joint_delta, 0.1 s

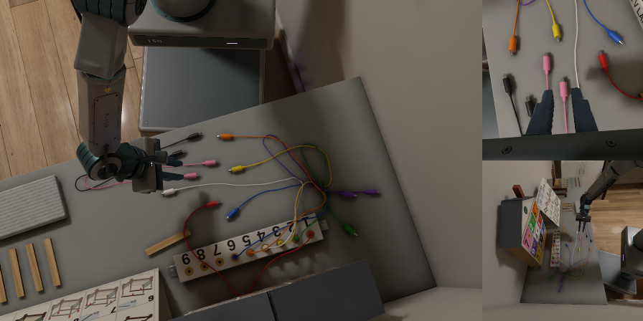R joints 10 35 -6 114 -136 -55 33, 494 8 84, -7 56 -83, 99 13 1, 20. Torso joints 488. Camera 726 166 1309, -21 -1 -98, -3 100 -1

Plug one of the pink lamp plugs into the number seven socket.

R499511504504508513490500
